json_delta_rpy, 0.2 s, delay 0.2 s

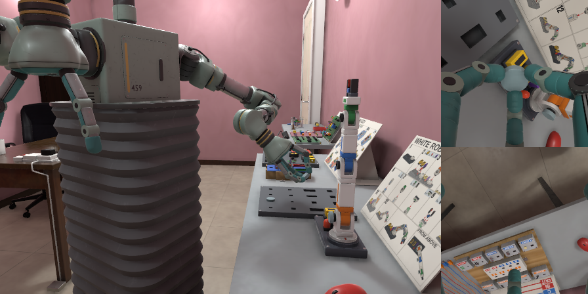R 329 -380 349, 0 0 -100, 49 87 0, 142, tips 0 -82 147, 71 41 147, -71 41 147. L 458 290 151, 65 31 -69, 63 29 72, 24, tips 0 20 145, 17 -10 145, -17 -9 145. Base. Camera 763 -602 413, -56 81 -18, 82 57 -2

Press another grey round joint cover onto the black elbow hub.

{"right": {"position": {"x": 0.0, "y": -0.4, "z": -0.2}}, "left": {"position": {"x": 23.2, "y": -38.4, "z": 19.4}, "rotation": {"roll": 4.7, "pitch": -10.5, "yaw": -0.5}, "grip": 0.06}}
